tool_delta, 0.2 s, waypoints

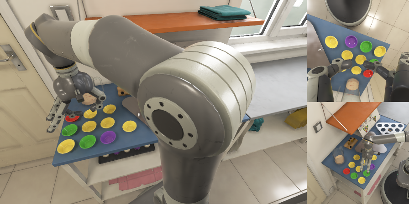R -258 393 373, 0 100 0, -86 0 -52, 28, tips 0 -27 158, 30 122 160, 0 24 160, -30 122 160. Base. Head -31 42. Camera 1341, 0 67 74, 100 0 0

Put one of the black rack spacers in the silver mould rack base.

R500500517500500500499t500500500i500504496m500500500r500504496 E501500
